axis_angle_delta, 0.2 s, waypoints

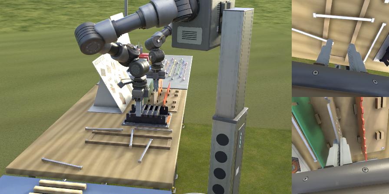R 415 -220 95, 0 0 -100, -94 -35 1, 2. L 226 299 147, 0 0 -100, 35 -94 0, 33. Base. Camera -553 1608 708, 47 -83 -31, -87 -50 1

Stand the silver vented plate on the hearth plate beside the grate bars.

right position: 0.0 0.0 1.5; rotation: -0.62 -0.53 -0.58 0.2; gripper: 0.0
left rotation: -0.02 -0.07 1.00 0.5
